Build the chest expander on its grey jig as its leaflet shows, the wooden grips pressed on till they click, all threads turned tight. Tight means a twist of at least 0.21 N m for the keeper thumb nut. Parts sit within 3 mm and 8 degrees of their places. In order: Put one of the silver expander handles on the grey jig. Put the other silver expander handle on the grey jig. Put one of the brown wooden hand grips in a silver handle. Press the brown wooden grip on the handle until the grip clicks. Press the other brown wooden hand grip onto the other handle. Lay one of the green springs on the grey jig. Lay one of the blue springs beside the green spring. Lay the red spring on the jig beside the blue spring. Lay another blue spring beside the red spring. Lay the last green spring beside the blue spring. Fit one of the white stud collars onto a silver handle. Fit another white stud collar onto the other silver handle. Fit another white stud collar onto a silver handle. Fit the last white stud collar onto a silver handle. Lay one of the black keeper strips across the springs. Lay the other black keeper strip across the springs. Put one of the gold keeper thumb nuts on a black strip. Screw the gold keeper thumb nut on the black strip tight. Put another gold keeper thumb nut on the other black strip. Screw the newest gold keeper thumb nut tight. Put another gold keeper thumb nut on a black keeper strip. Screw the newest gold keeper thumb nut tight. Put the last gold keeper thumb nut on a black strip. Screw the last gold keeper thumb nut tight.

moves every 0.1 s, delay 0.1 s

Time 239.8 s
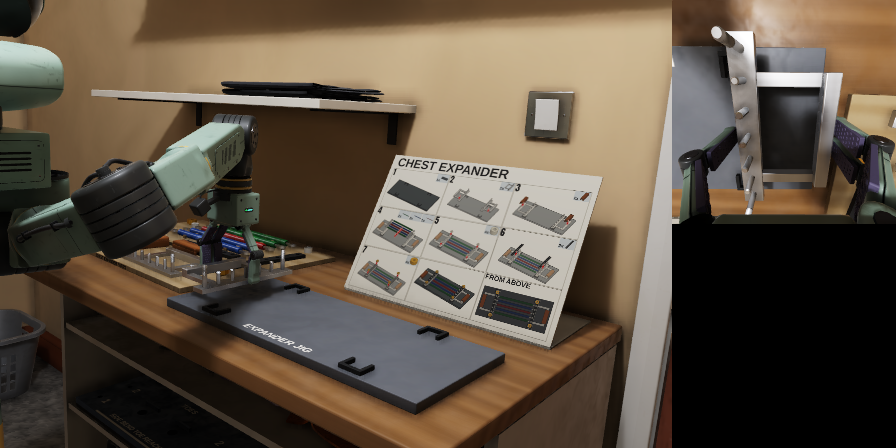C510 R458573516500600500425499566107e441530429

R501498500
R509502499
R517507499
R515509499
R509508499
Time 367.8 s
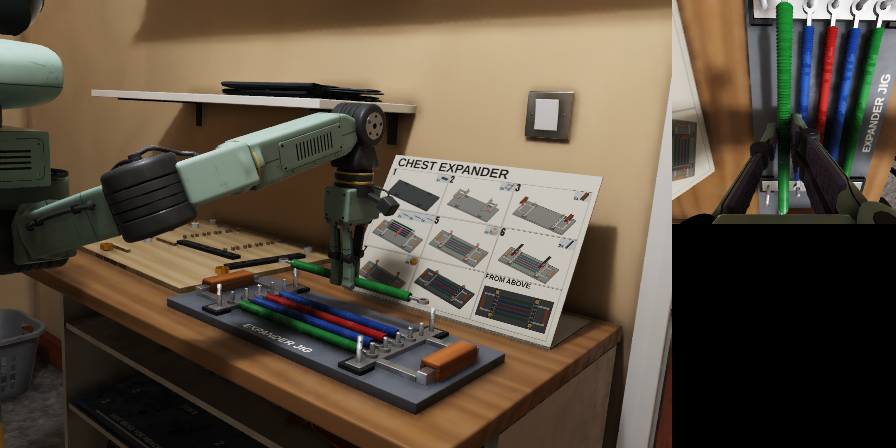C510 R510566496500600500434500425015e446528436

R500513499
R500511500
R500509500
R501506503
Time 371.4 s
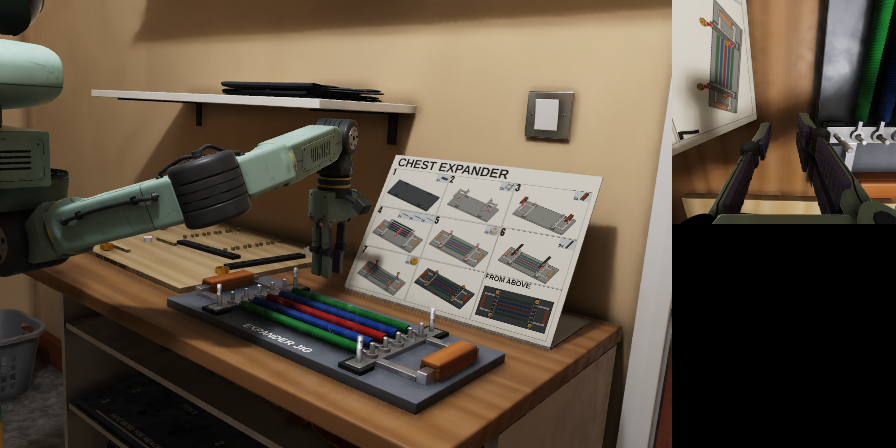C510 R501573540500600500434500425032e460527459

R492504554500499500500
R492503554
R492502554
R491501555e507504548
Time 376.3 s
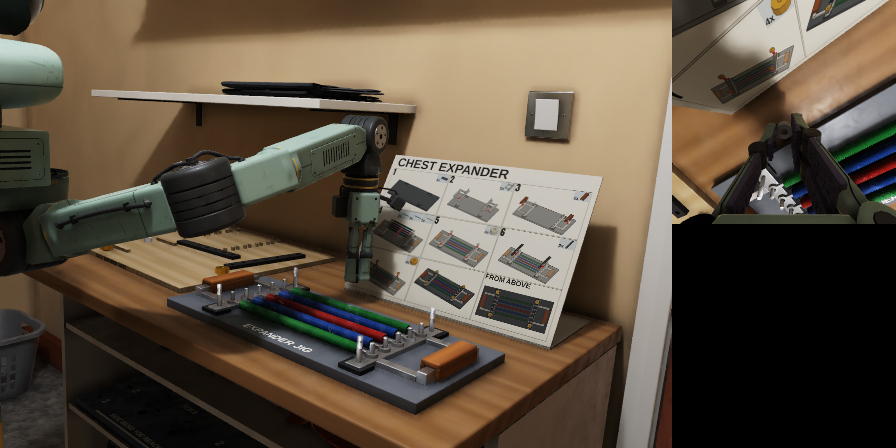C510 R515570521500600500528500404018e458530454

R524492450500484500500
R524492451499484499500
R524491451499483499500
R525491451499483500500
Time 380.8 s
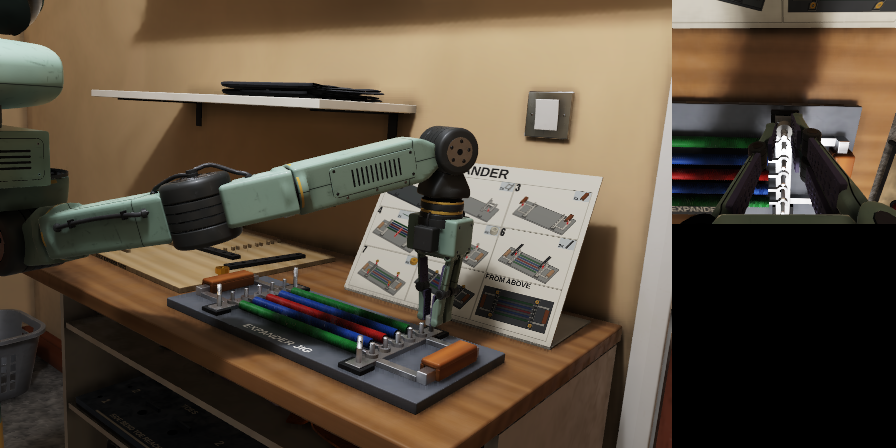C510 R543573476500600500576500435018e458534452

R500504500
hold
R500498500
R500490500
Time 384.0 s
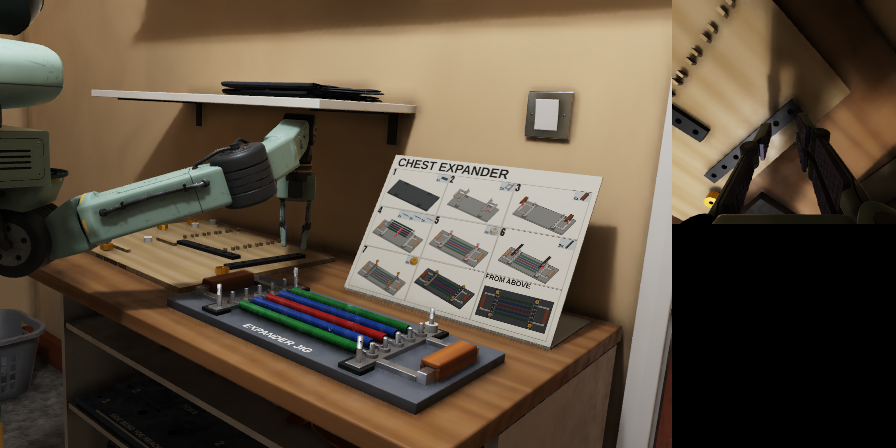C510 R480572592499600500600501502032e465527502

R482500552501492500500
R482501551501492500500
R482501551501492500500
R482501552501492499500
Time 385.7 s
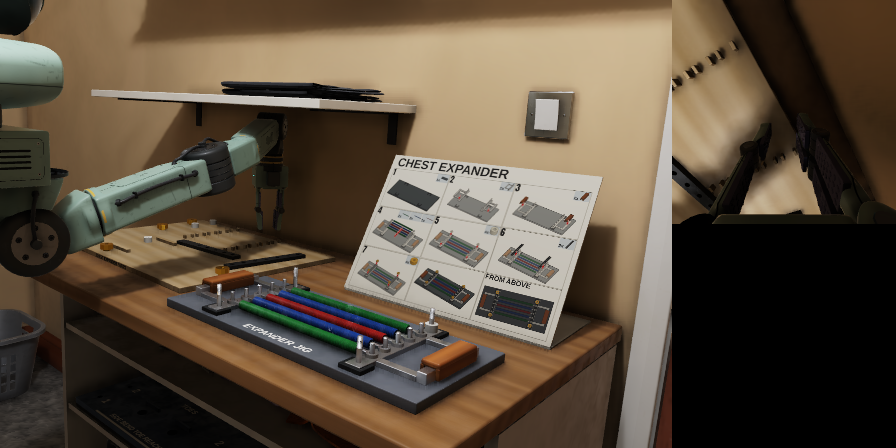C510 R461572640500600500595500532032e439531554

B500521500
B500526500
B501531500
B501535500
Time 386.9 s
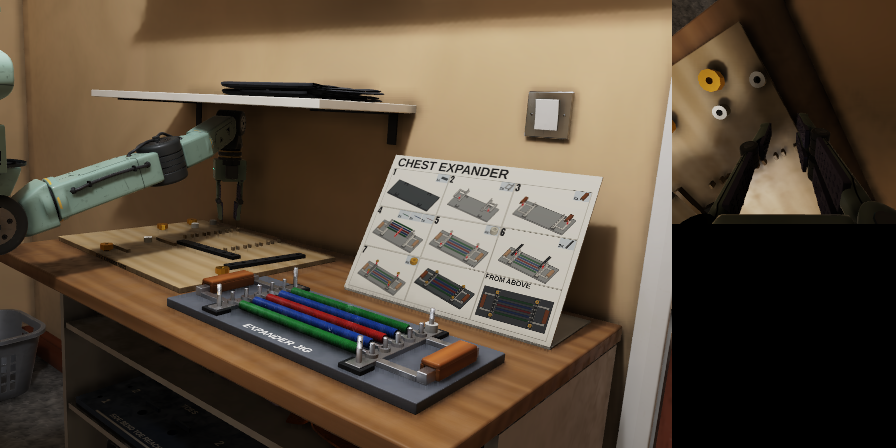C510 R429572668500600500595500532032e407531582

B501528500
B500522500
B500517500
B500512500
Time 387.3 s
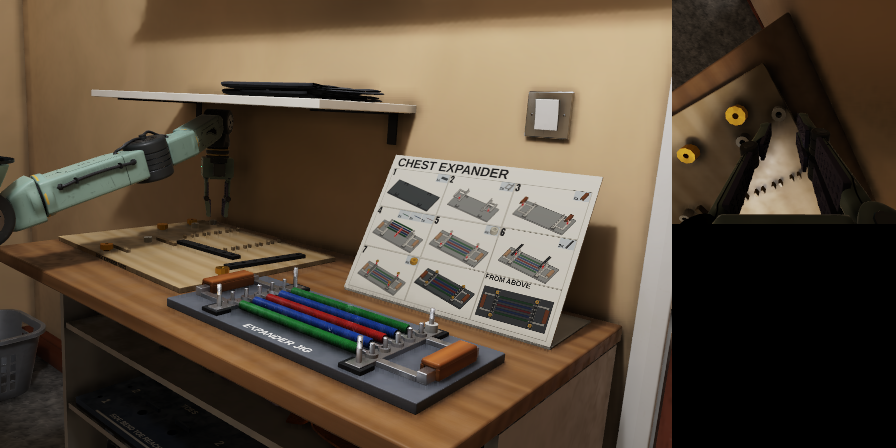C510 R419572676500600500595500532032e398531590

hold
hold
hold
hold
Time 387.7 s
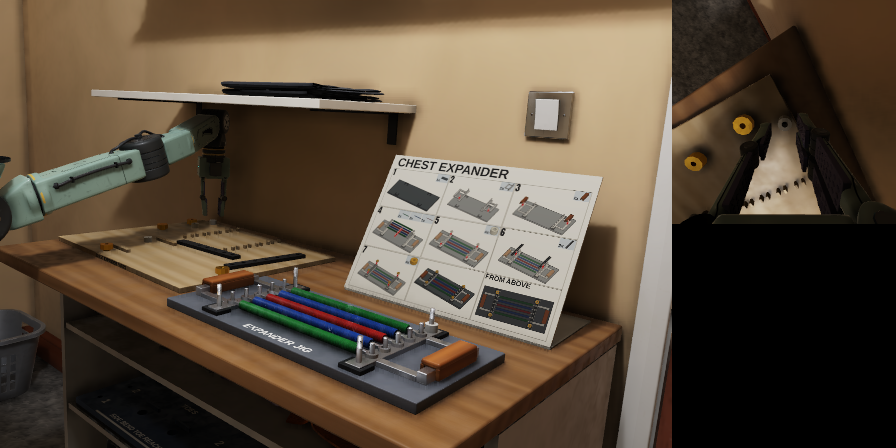C510 R417572678500600500595500532032e396531592

hold
hold
hold
R500507501
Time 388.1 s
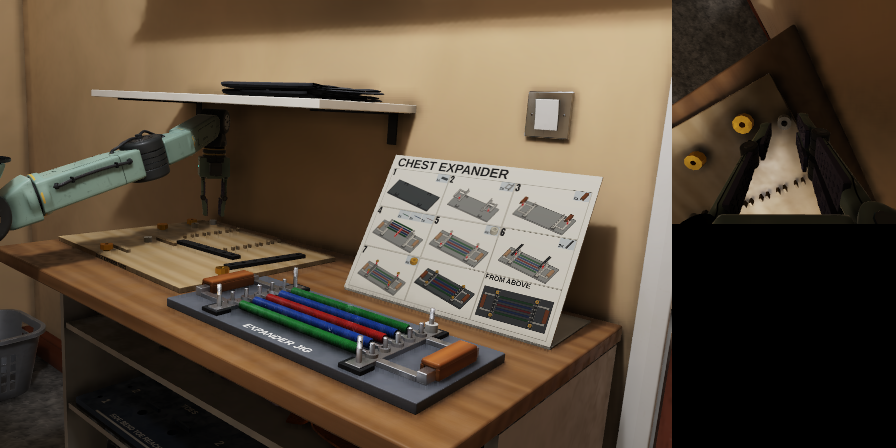C510 R417572678500600500595500532032e396531592

R500513502
R500514502
R500509501
R500504500
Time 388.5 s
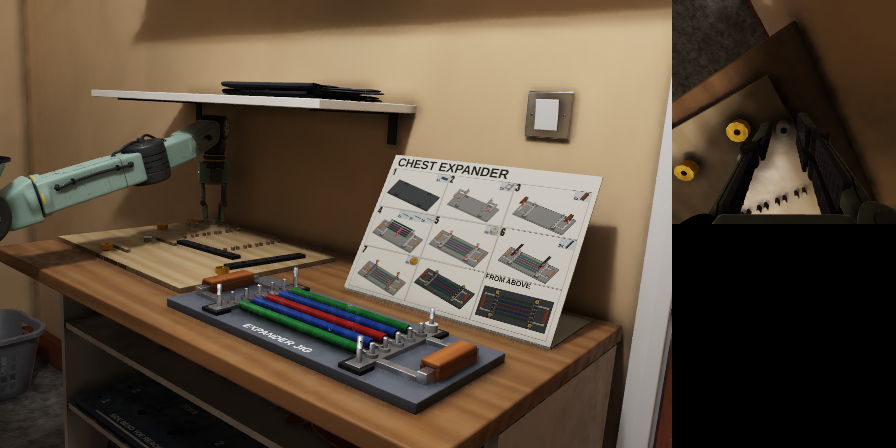C510 R417577679500600500595500532032e397533592

hold
R500500500
R500500500500500500477
hold
hold
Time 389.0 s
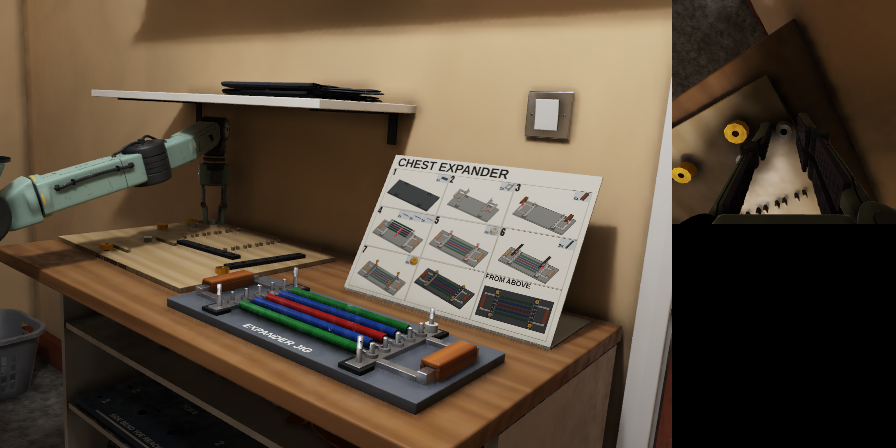C510 R417578679500600500595500532031e397533592

hold
hold
hold
R500500499
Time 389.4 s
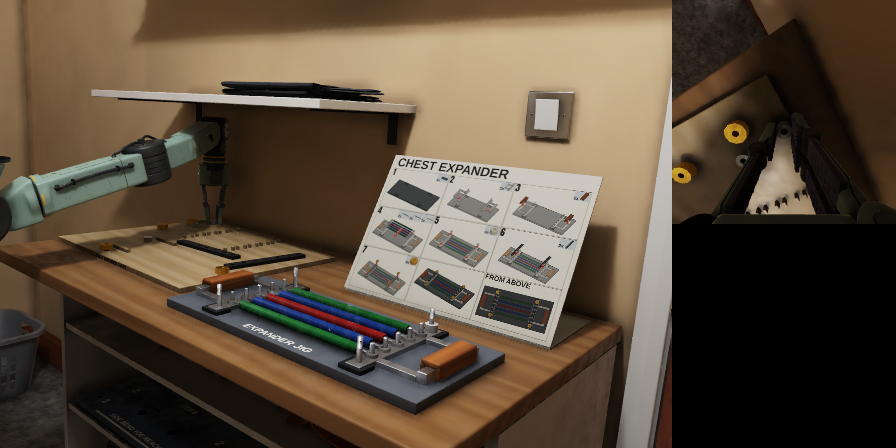C510 R417578679500600500595500532018e397533592

R502496495500502500500
R504492488500504500500
R507491477500506500500
R511492467500508500500
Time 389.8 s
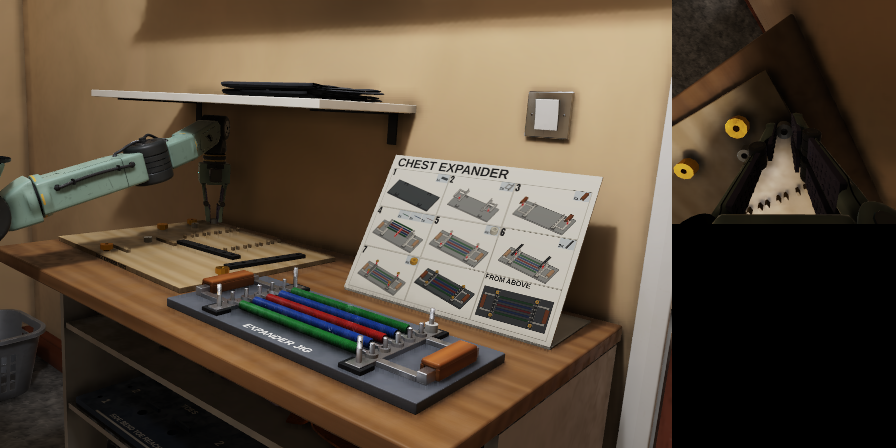C510 R418576676500600500596500529018e399532589

R514493457500509500500
R516494451499509501500
R517496448499509501500
R517497448499509501500
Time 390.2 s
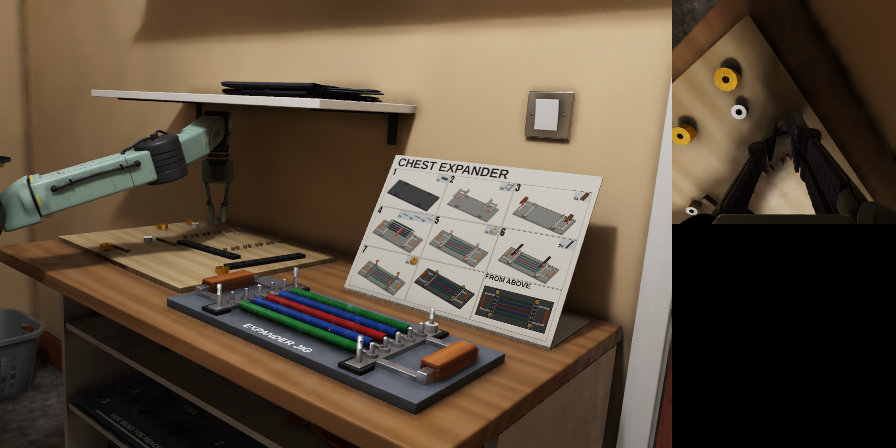C510 R424573659501600501599499517018e412529571

R517497447499510501500
R517497448500510501500
R517498447500509500500
R518499446499509500500
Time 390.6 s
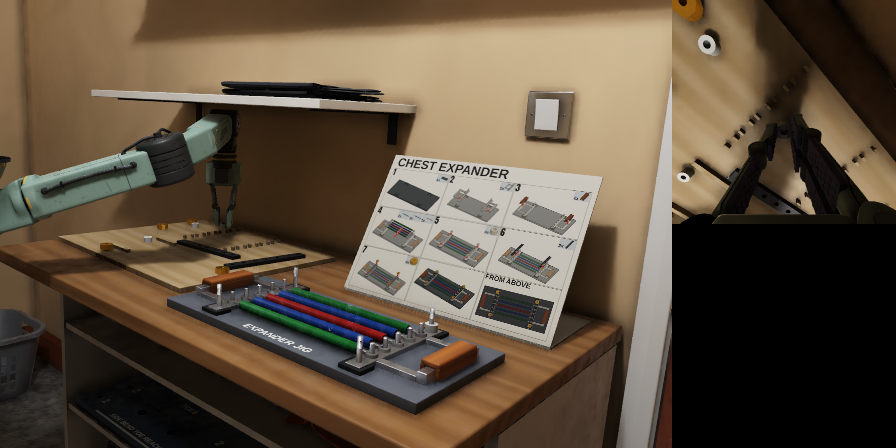C510 R432572637500600501600500503018e420527548

R517500447499509501500
R517501448499509501500
R518501448499509500500
R517501449500509500500
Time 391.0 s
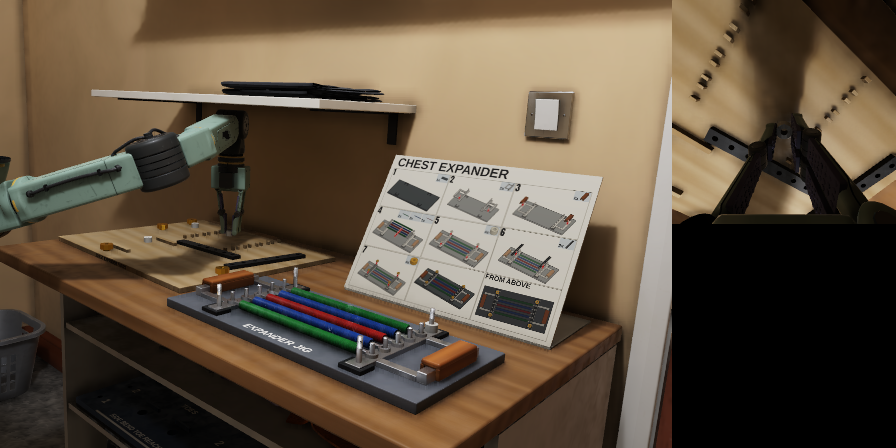C510 R441572614500600500599500489018e422526526

R517501449500509501500
R518502448499510501500
R518502448499509500500
R518501449500509500500
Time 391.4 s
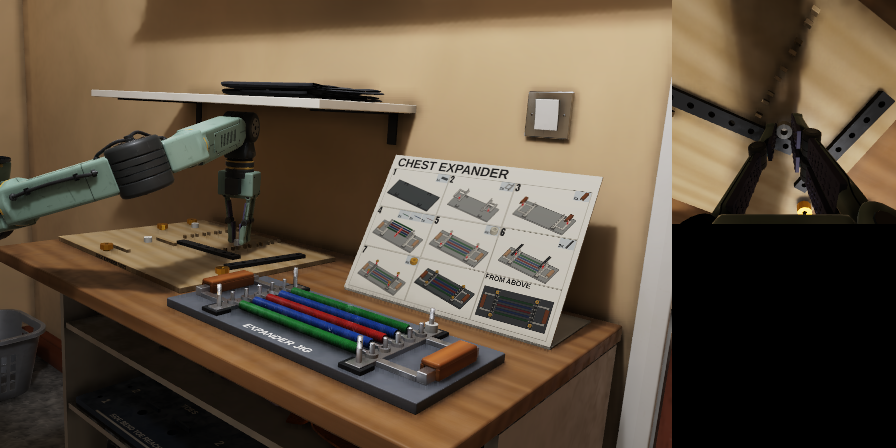C510 R450572591500600500597500475018e419527507

R519501448500509500500
R519500448499509500500
R518499449499509500500
R519497449499509500500
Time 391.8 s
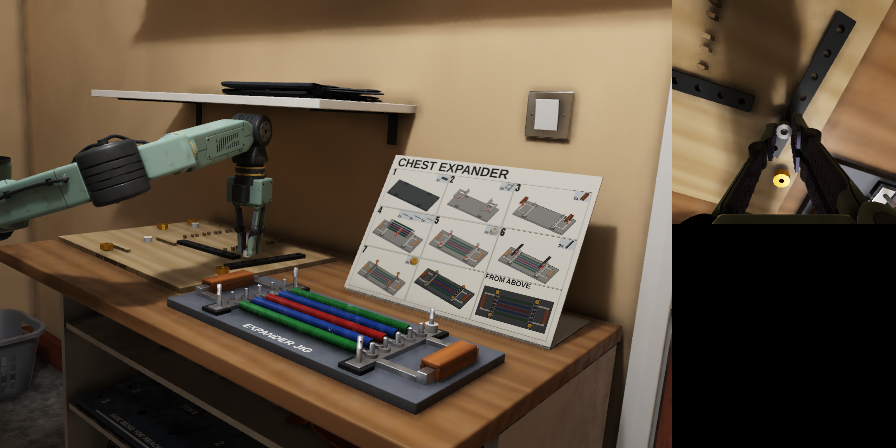C510 R459573569500600500592500462018e414528492

R521495449500509500500
R521493450500509500500
R522490451499509500500
R523487453499509500500
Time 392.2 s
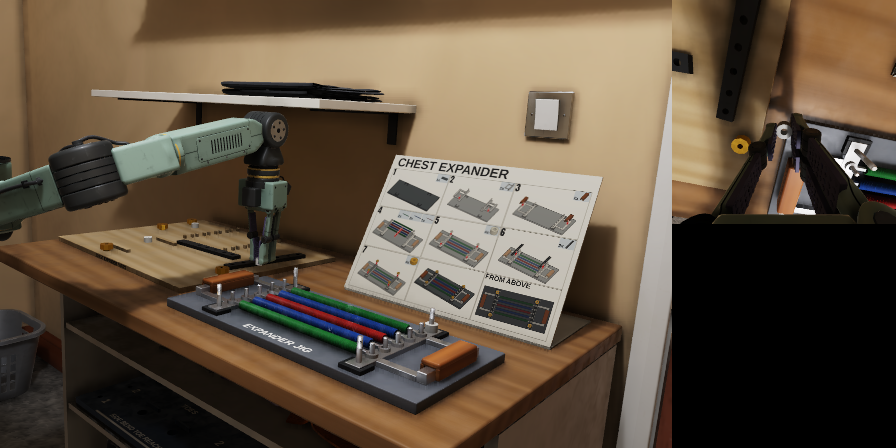C510 R468570547500600501586501449018e408528482

R523485459499509500500
R521484466499509499500
R515486479499507499500
R511489488500505499500
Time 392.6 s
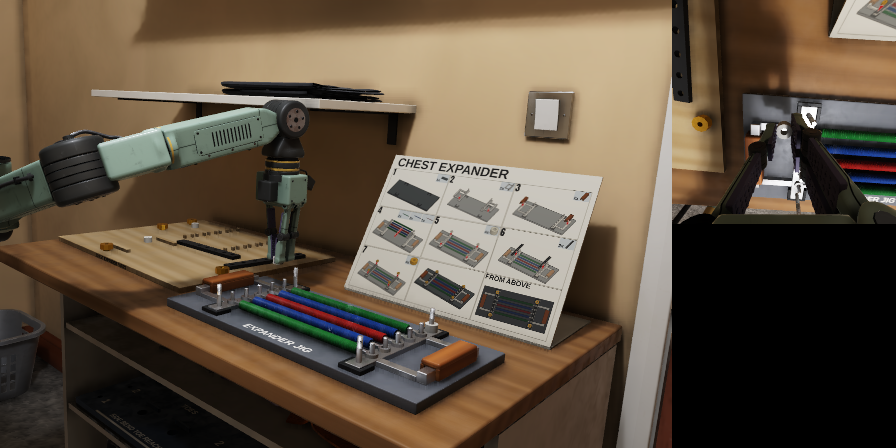C510 R479564529500600500578500438018e406526480

R506493495500503500500
hold
hold
hold
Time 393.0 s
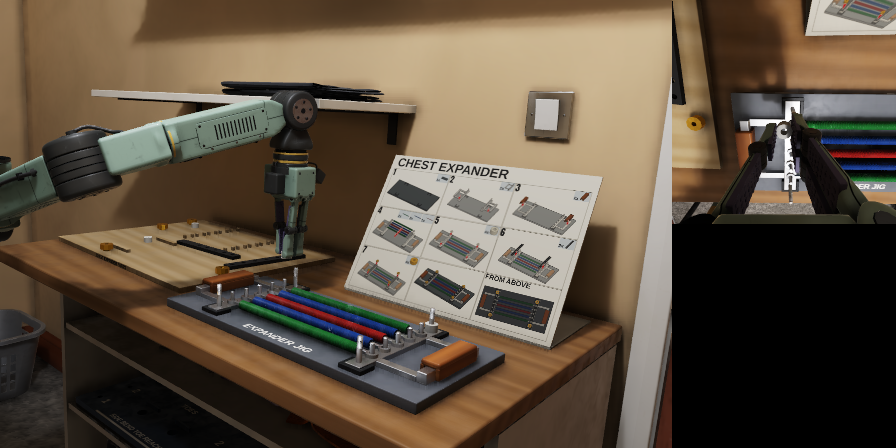C510 R482561526500600500575500434018e407524482

R507503499500500499500
R513506498
R512508499
R507508499
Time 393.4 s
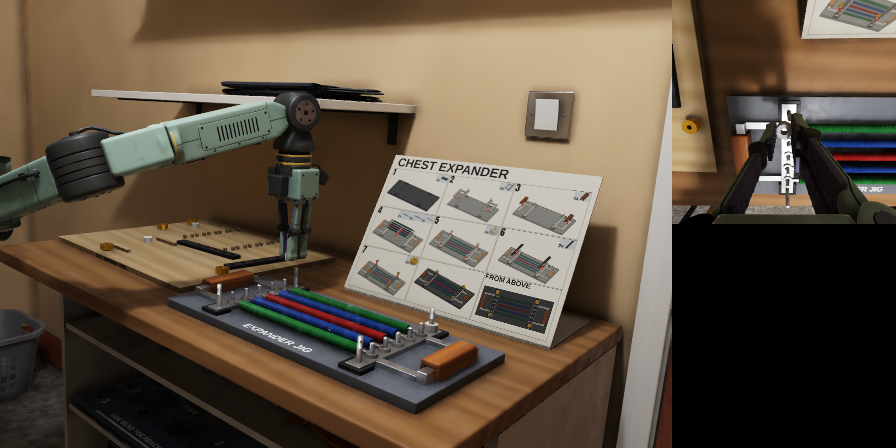C510 R484562526500600500575500434018e408525483

R504508500
R503509500
R501506502
R498503502
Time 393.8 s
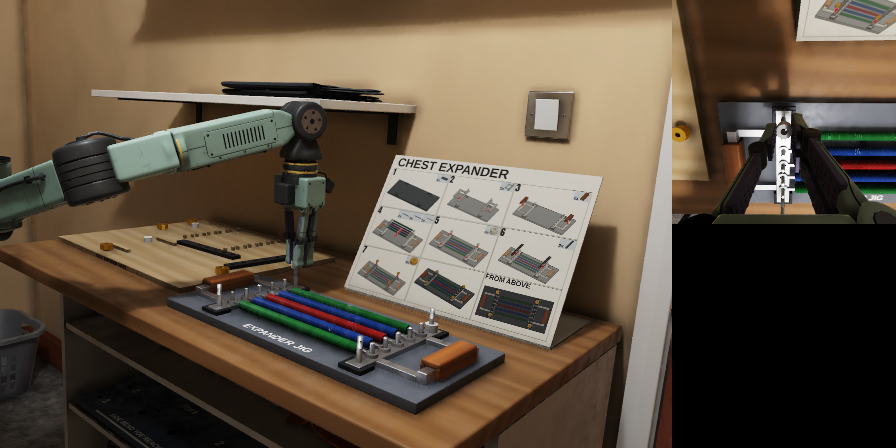C510 R487566526500600500575500434018e409527484

R497501501
R497500498
R499500497
R501501497
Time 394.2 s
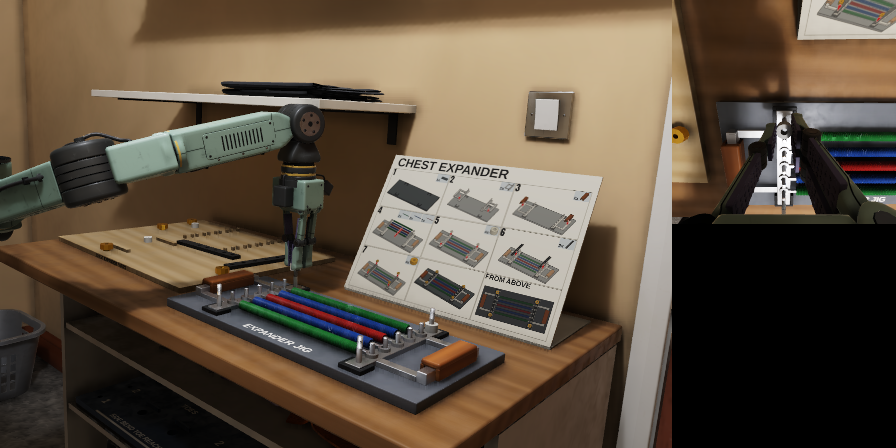C510 R486566526501600500575499434018e409527483

R501506499
R500511500
R501510499
R501505498
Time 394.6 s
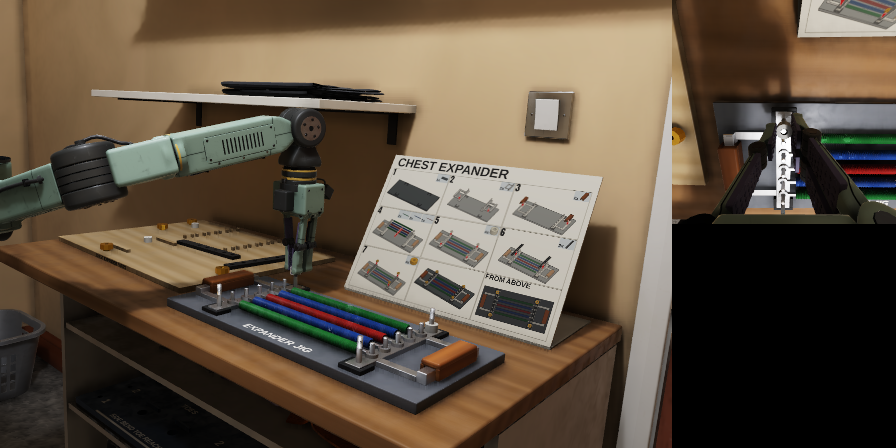C510 R486569526501600500575500434018e409528483

R499503500
R497503502
R500504501
R503503498
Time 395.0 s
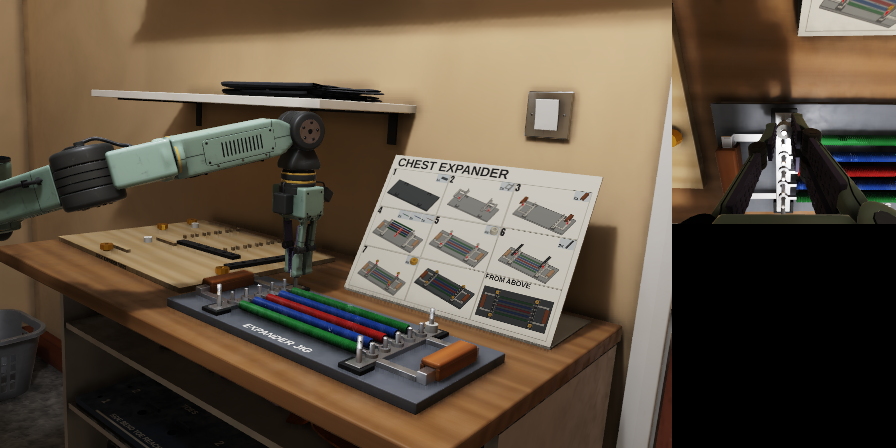C510 R486570526501600500575499434018e409529482

R501501500500500501500
R498500503
R498501502
R500501500
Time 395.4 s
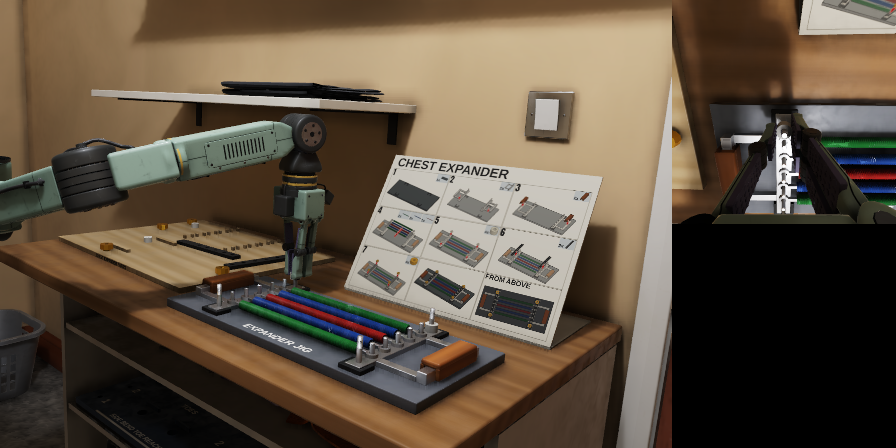C510 R486571526500600500575500434018e409529483

R500501499
hold
hold
R500500500
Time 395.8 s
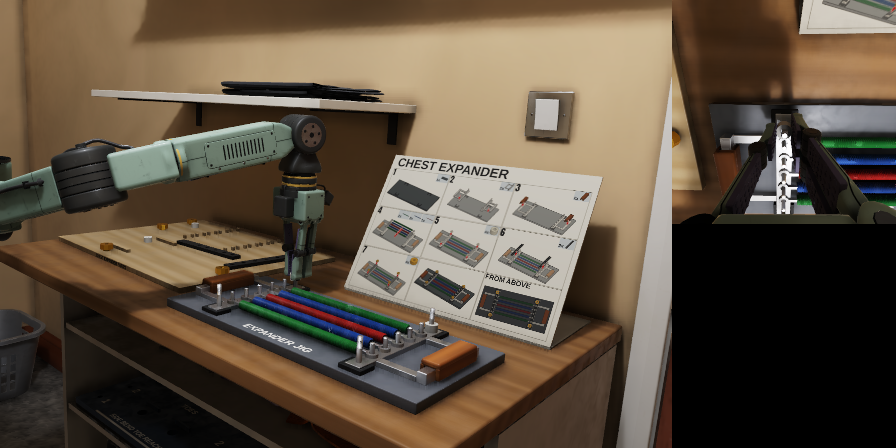C510 R486571526500600500575500434018e409529483

R500501500
R500507500
R500512500500500500510
R500510500500500500507
R500504500
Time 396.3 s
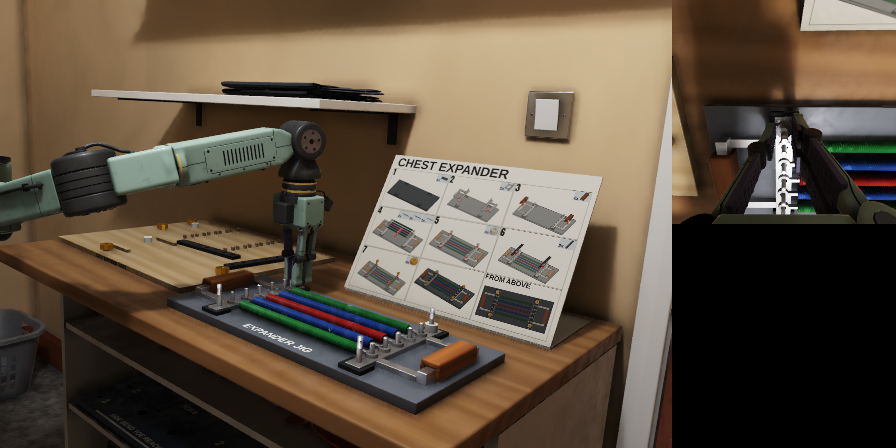C510 R486575526500600500575500434022e409531482

R500500500
R500498500
R500492500
R499485500
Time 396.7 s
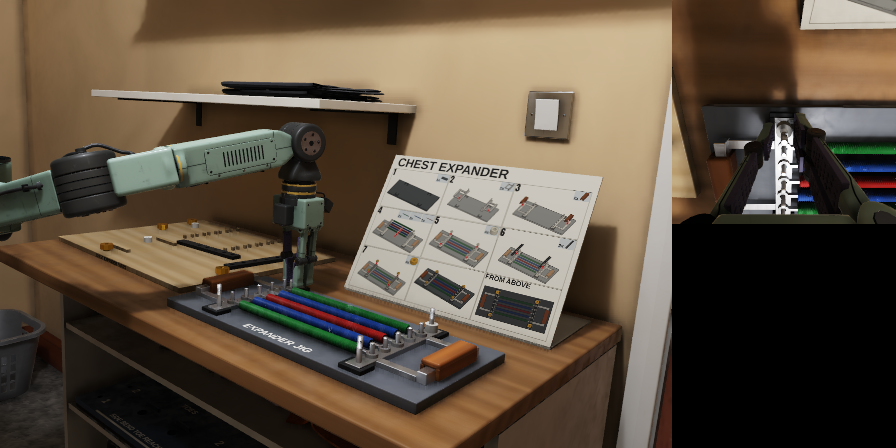C510 R486574526500600500575500434025e409531482

R496477499
R491473497500499500500
R479475495
R467480494500498500507
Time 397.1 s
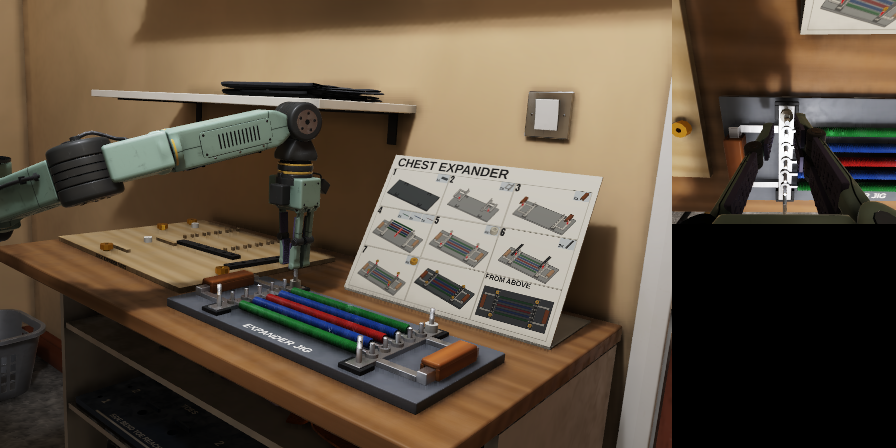C510 R483564525500600500576500435025e408527482

R456487496500498500500
R449493502500498501500
R448499512500498501500
R452503523500498501500
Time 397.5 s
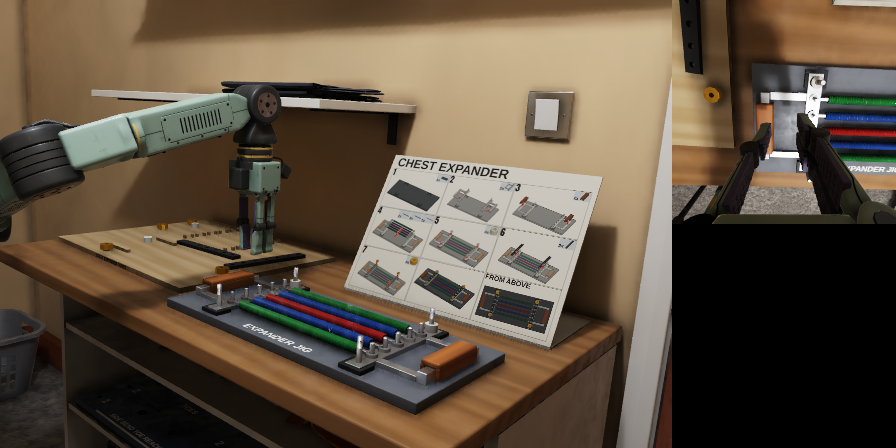C510 R464559524501600500578499437032e397523471

R457507534501498501500
R464509541501498501500
R469512546500497501500
R474512549500497501500
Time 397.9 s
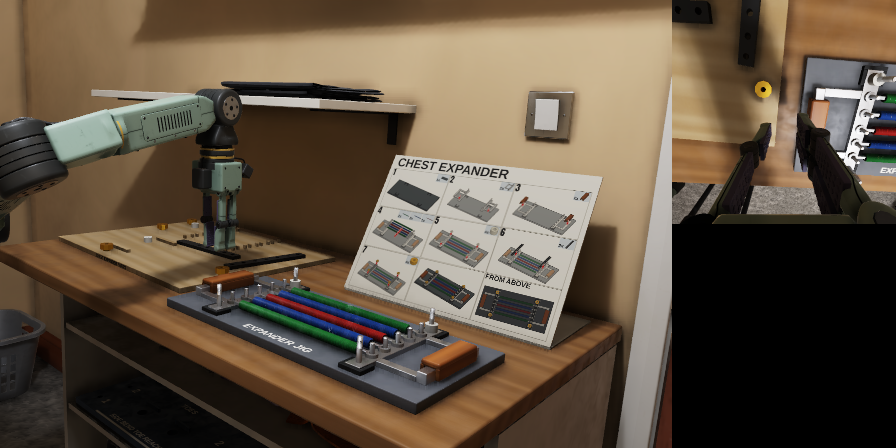C510 R446562538501600500580499440032e392521467

R478513551501498501500
R480513552501498501500
R482512552501498501500
R483512554500498500500
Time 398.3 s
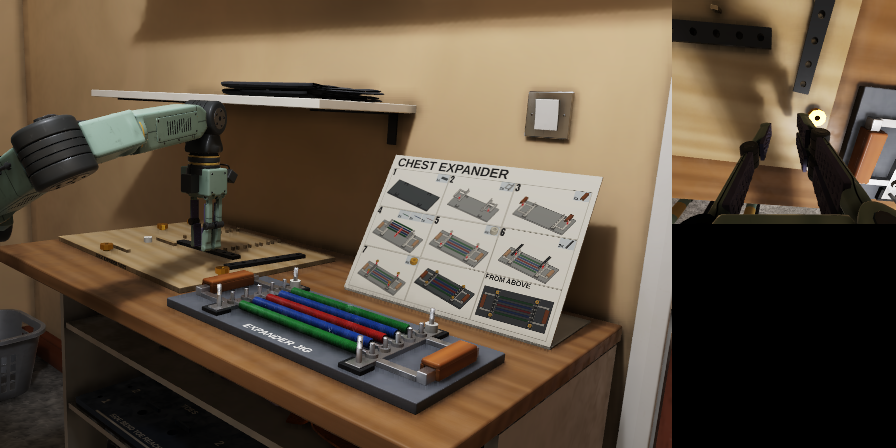C510 R435568560500600499582499442032e400520475

R485510553500498500500e527502536
R486508553501498500500e531515538
R487506554501498500500e529514542
R487503553501497500500e521502545
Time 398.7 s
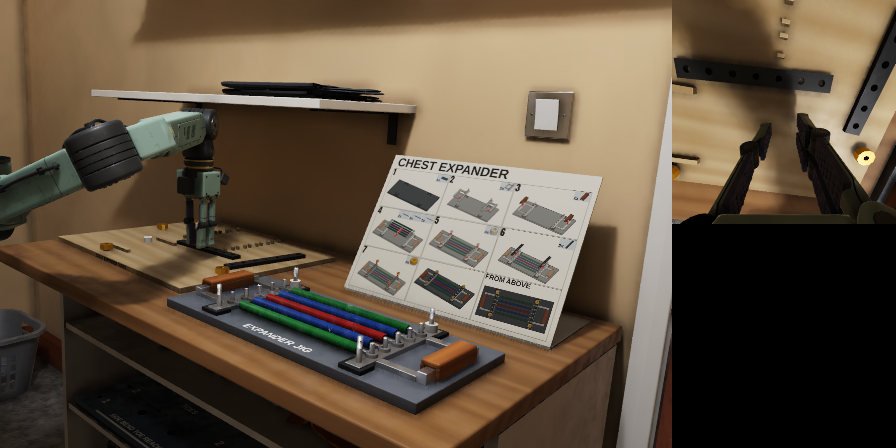C510 R427572586500600499584499445032e414522497

R487500553
R488499554501498500500
R489499553500498500500
R489498553501498500500
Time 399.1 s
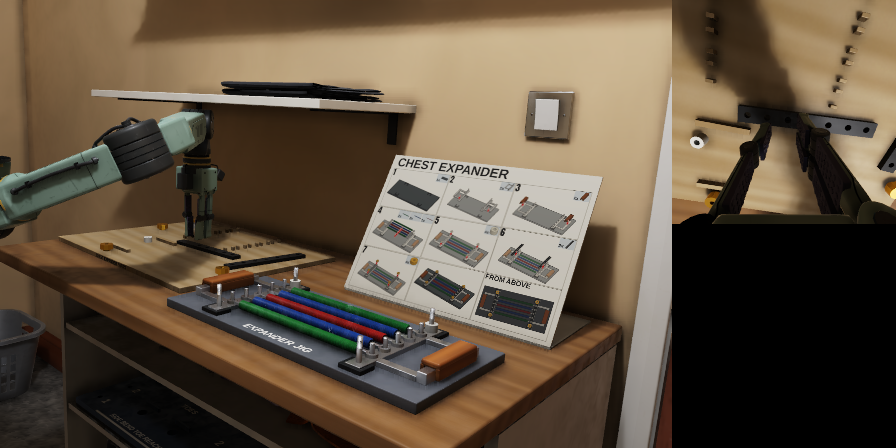C510 R422572606500600499585500448032e418520514

R488499555501497500500
R489500554
R490500553501498499500
R490500554501497499500
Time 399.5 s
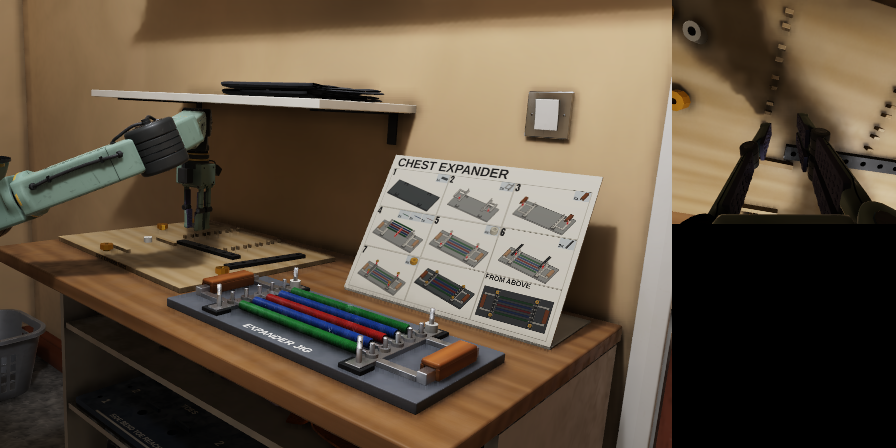C510 R416572629500600499587500450032e419520537

R491500554
R491501552501498500500
R492501548501498500500
R493501544501498499500
